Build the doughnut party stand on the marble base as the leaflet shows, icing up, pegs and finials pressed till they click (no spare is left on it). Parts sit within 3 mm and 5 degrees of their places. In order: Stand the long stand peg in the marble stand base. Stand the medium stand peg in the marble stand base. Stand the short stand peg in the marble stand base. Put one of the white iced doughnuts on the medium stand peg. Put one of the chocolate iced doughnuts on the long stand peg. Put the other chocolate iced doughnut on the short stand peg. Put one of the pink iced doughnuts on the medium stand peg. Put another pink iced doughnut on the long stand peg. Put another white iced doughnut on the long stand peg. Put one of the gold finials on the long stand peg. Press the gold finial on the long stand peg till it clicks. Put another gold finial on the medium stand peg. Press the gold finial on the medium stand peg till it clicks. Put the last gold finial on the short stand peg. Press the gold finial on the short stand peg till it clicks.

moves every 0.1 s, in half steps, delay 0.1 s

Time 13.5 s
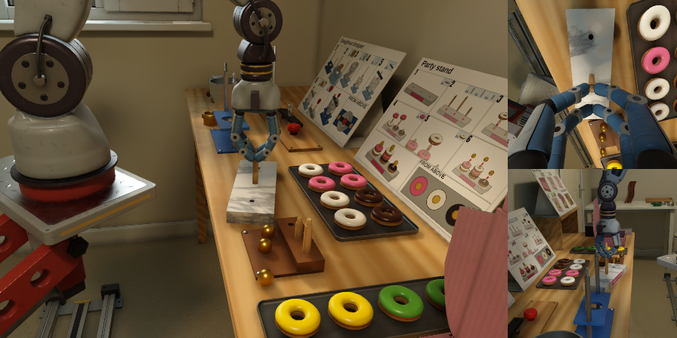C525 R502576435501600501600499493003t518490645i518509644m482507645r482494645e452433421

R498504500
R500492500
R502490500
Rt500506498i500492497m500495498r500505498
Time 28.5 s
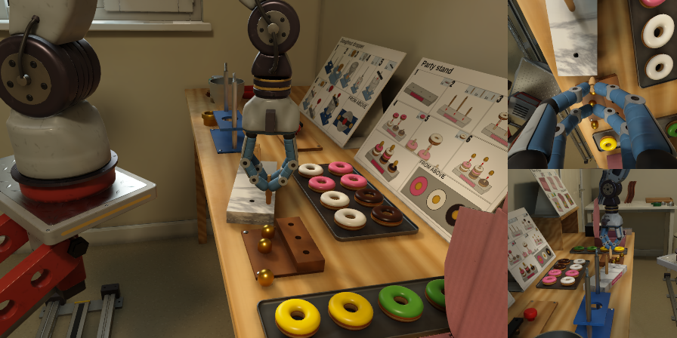C525 R506576405500600500600500493004t519490647i518510646m482507644r482494644e455433409

R473510542
R486508522
hold
hold
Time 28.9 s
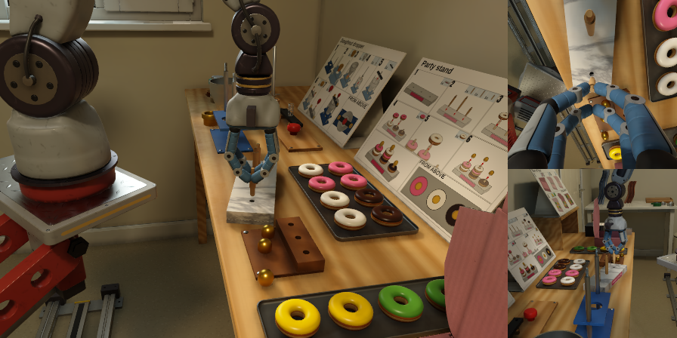C525 R500577414500600500600500493004t519490647i518510646m482506644r482494644e452432413

hold
R502508504
R502516508
R502514508
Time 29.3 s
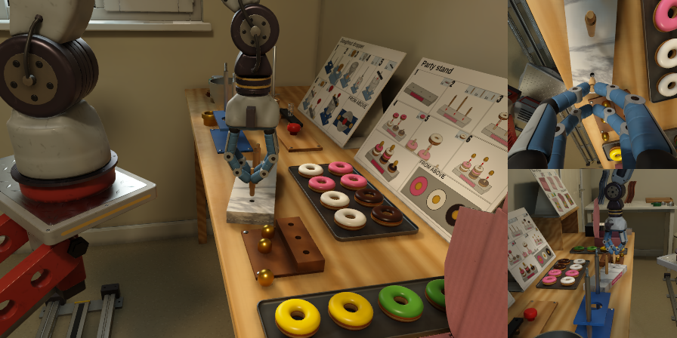C525 R500578414500600500600500493004t519490647i518510646m482506644r482494644e453433413

hold
R500500500
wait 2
R500504500
R498506500
